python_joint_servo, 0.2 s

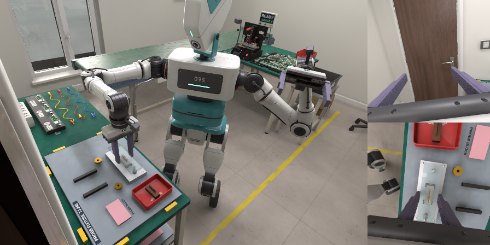R joints 86 47 -80 99 -91 98 -4, 474 -231 64, 0 0 -100, 83 -56 0, 49. L joints 19 54 59 144 -96 90 22, 371 363 405, 98 -20 -7, -19 -98 2, 128. Torso joints 267. Base. Camera 1069 112 716, -80 -15 -58, -23 97 7
right.servo_j([1.509, 0.820, -1.389, 1.735, -1.590, 1.708, -0.063])
right.gripper.move(0.049)
left.servo_j([0.334, 0.949, 1.038, 2.509, -1.682, 1.573, 0.378])
left.gripper.move(0.128)
torso.move(0.267)
base.move(0.000, 0.000, 0.000)

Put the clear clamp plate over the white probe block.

right.servo_j([1.509, 0.824, -1.388, 1.741, -1.588, 1.710, -0.061])
right.gripper.move(0.040)
left.servo_j([0.335, 0.949, 1.040, 2.510, -1.681, 1.574, 0.378])
